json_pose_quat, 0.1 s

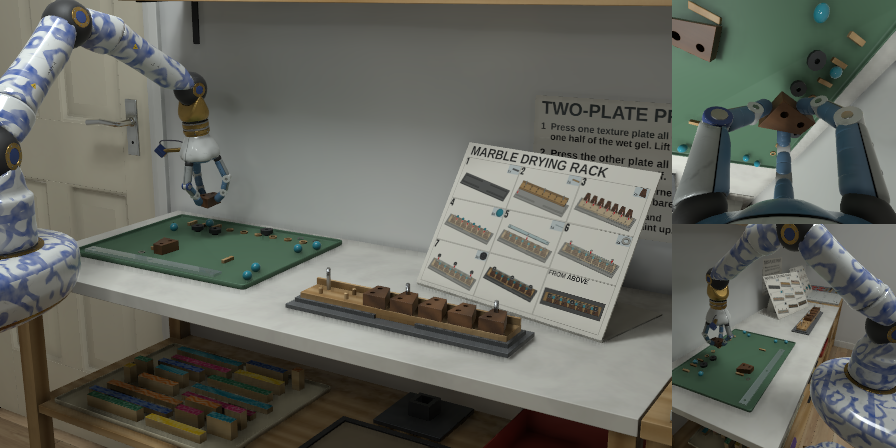R 628 9 103, 12 -2 -99, 99 -3 12, 34, tips 0 -24 146, 22 12 146, -23 13 146. Base. Camera -947 -1415 597, 80 54 -26, 56 -83 -1
{"arm": {"position": [0.628, 0.009, 0.103], "rotation": [0.049, 0.719, 0.693, 0.034], "gripper": 0.034, "thumb": [0.000, -0.024, 0.146], "index": [0.022, 0.012, 0.146], "middle": [-0.023, 0.013, 0.146]}, "base": [0.000, 0.000, 0.000]}

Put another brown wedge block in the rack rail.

{"arm": {"position": [0.603, -0.050, 0.103], "rotation": [0.048, 0.707, 0.704, 0.031], "gripper": 0.019, "thumb": [0.000, -0.016, 0.143], "index": [0.010, 0.006, 0.141], "middle": [-0.010, 0.006, 0.141]}}
